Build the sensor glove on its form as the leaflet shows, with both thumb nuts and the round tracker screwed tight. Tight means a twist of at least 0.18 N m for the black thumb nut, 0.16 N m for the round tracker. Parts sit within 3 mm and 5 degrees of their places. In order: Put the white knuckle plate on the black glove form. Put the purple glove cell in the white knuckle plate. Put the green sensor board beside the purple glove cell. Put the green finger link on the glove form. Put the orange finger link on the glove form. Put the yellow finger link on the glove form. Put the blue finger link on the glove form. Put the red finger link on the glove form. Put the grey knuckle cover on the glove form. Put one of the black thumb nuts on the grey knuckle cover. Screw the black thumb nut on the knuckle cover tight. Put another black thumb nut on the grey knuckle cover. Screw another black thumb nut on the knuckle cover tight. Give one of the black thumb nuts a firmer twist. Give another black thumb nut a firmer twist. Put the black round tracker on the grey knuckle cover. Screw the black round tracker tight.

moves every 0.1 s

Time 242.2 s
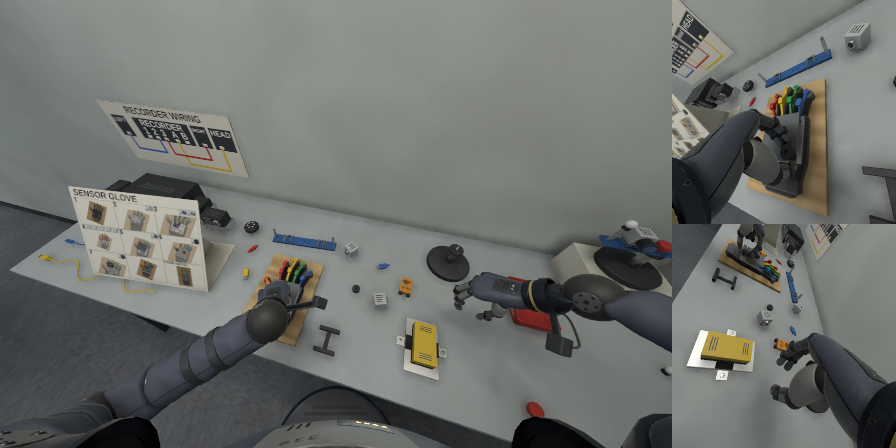C548 R585632300500600500423501564030t515524625i524570625m507570625r490540566l479539560e642546228 L468651309500600500527500404028t515475624i524431625m506431625r490460566l479461560e405618247 E500548

Lt500495500i500505500m500505500
Lt500501500i500505500m500505500
Lt500501500i500505500m500505500
Li500506500m500500501
Lt501494499i499502499m500501499l500500499
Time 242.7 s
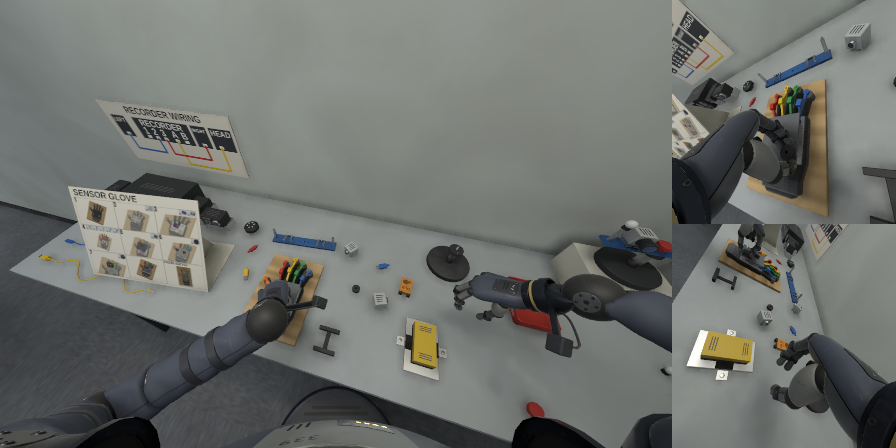C548 R585632300500600500423501564030t515524625i524570625m507570625r490540566l479539560e642546228 L468651310500600500527500404021t515474625i524438626m506437626r490460566l479461560e405618246 E500548

L501500499500504500500t501488497i499503498m500504498r500500497l500500498
L501500499500522500500t501488497i499504498l501500497e475482504
L500500500500541500500r500500497
L500500500500549500500i499506498m500505498r500500497l501499497
L500499500500550499500t501488497i499507498m500506498r500500497
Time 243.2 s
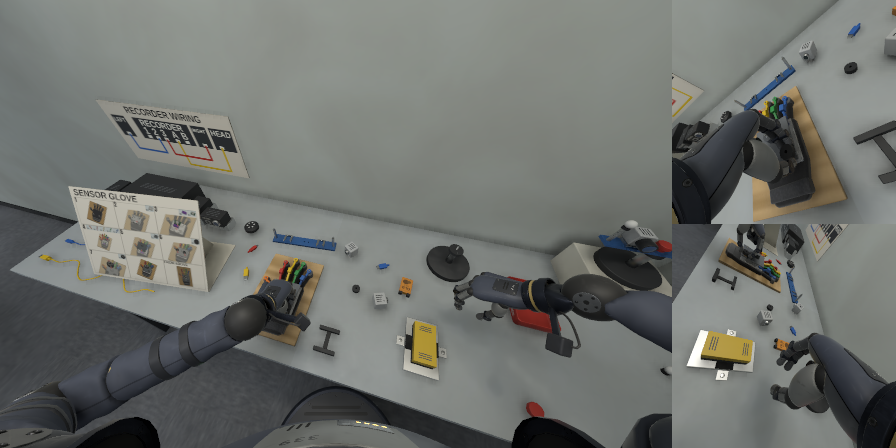C548 R585632301500600500423501564030t515524625i524570625m507570625r490540566l479539560e642546228 L468651309499600500476500403019t515471624i524438625m506438625r490460562l479461556e390606249 E500548

L500499500499550499500t501487497i499508498r500500497l500500498
L500500500499549499500t501486497r500500497l500500498
L500500500500545499500l500500498
L500499500500541499500t501486496r500499498l500499498e493471526
L500499501500539499500
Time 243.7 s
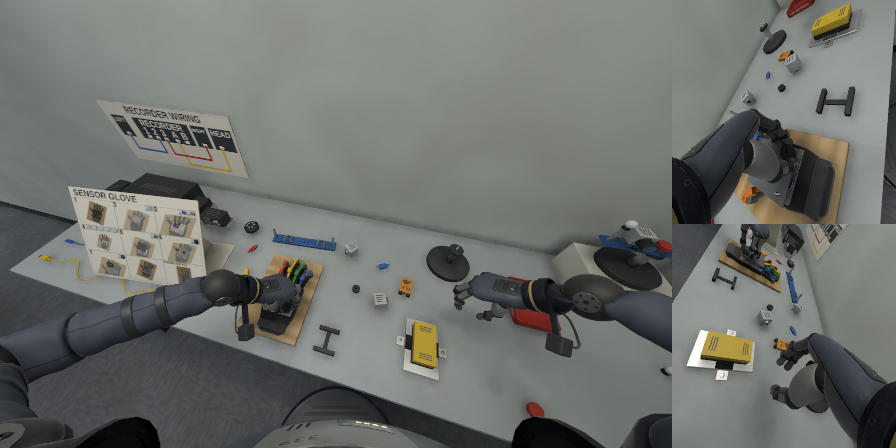C548 R585632300500600500423501564030t515524625i524570625m507570625r490540566l479539560e642546228 L468651309499600500410499457018t515471625i524438625m507438625r491460558l479460553e379586261 E500548

L500500501499540499500
L500500500499541500500t500486496r499499499l500499499
L501500500500544500500
L501500500500548500500
L501500500499551500500r500499499l500499499
